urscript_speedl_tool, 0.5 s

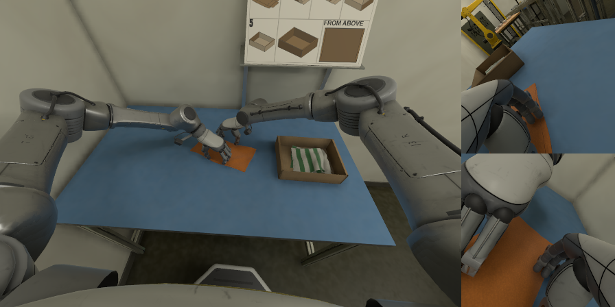R -10 596 574, -2 100 1, -93 -2 37, 56, tips 13 15 134, 24 87 136, 7 87 135, -11 87 131. L -64 596 464, 3 100 3, -96 2 27, 56, tips 13 -15 134, 25 -87 135, 6 -87 135, -11 -87 131. Base. Head 5 50. Camera 1413, 0 77 64, 100 0 0

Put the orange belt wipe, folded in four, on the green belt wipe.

speedl(in_tool([0.000, 0.003, 0.004, 0.00, 0.00, 0.00]), a=5) # right
rq_move(166) # right
set_thumb([0.002, 0.010, 0.000]) # right
set_index([-0.001, -0.014, 0.001]) # right
set_middle([0.000, -0.014, 0.000]) # right
set_ring([0.000, -0.012, 0.000]) # right
speedl(in_tool([0.001, -0.004, 0.001, 0.00, 0.00, 0.00]), a=5) # left
rq_move(165) # left
set_thumb([0.003, -0.010, 0.000]) # left
set_index([0.000, 0.012, 0.000]) # left
set_middle([0.000, 0.012, 0.001]) # left
set_ring([0.000, 0.012, -0.001]) # left
set_base([0.000, 0.000, 0.000])
set_head([0.00, 0.00])
